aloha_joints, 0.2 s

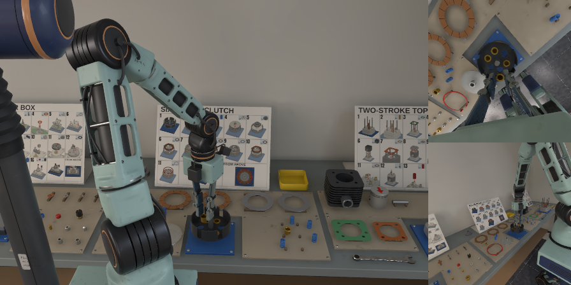R joints -36 23 -59 130 30 42 -14, 372 -96 119, 0 0 -100, -49 -87 0, 22. Torso joints 363. Base. Camera -544 -196 824, 88 7 -47, 7 -100 -2
[-0.637, 0.398, -1.032, 2.260, 0.520, 0.737, -0.249, 0.16, 0.363, 0.000, 0.000, 0.000]

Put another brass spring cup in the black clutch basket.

[-0.555, 0.469, -0.950, 2.279, 0.633, 0.675, -0.348, 0.14, 0.363, 0.000, 0.000, 0.000]
